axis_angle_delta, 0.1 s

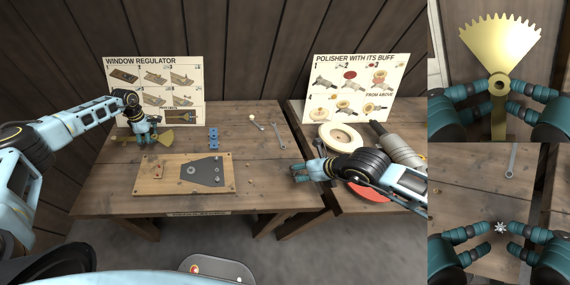R 467 -243 857, 43 20 -88, 41 -91 0, 23, tips 19 -19 109, 19 20 109, -19 20 109, -19 -20 109. L 552 364 808, 3 -13 -99, -98 -20 -1, 25, tips 19 21 108, 19 -20 109, -19 -15 107, -19 16 107. Base. Camera 129 12 1368, 62 11 -77, 17 -99 0

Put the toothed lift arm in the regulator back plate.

right position: 0.0 0.0 0.0; gripper: 2.3; thumb: 0.0 0.0 0.0; index: 0.0 0.0 0.0; middle: 0.0 0.0 0.0; ring: 0.0 0.0 0.0
left position: -0.7 -1.0 3.3; rotation: -1.00 -0.06 -0.02 0.9; gripper: 1.0; thumb: 0.0 -1.8 -1.5; index: 0.0 2.5 -2.6; middle: 0.0 2.1 -2.1; ring: 0.0 -2.3 -2.1
base: 0.0 0.0 0.0
